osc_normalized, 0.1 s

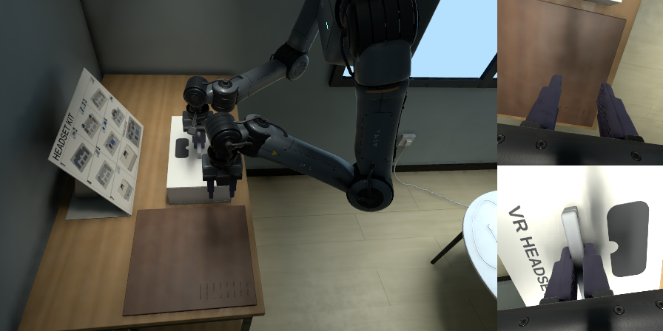R 406 31 111, 0 0 -100, 98 17 0, 13. L 300 290 196, 0 0 -100, -98 -18 0, 44. Base. Camera 248 823 882, -1 -68 -73, -99 -7 8

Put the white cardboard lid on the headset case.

[0.000, 0.000, 0.000, 0.000, 0.000, 0.000, 0.37, 0.000, 0.000, 0.000, 0.000, 0.000, 0.000, 0.07, 0.000, 0.000, 0.000]
